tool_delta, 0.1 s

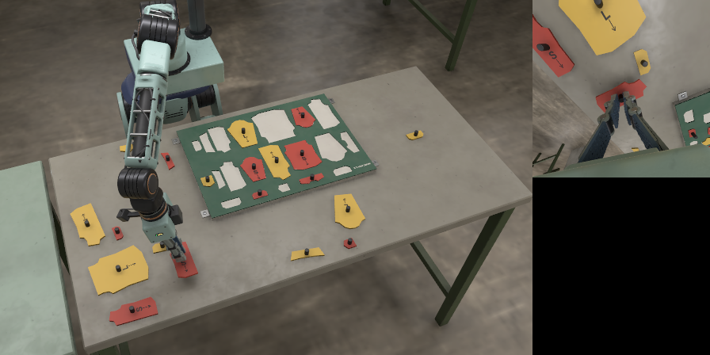R -200 1170 763, 20 98 2, -16 1 99, 11. Base. Camera 1222, 1 76 66, 100 -2 0

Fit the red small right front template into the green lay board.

R476553489493500470489 B500500500
